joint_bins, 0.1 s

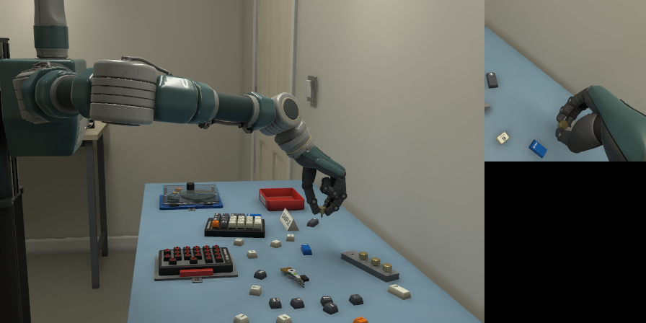R joints 100 61 -108 95 -109 50 -140, 621 -284 943, 0 1 -100, 100 4 0, 7, tips 15 35 124, 24 57 125, 6 57 125, -10 43 56, -22 42 51. Torso joints 665. Base. Camera 297 -1285 1246, 15 97 -20, 99 -15 1

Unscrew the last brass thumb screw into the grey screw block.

127 124 125 113 131 126 128 0 128 128 128 128 128 128 128 128 128 128 128 128 128 128 128 128 128 128 128
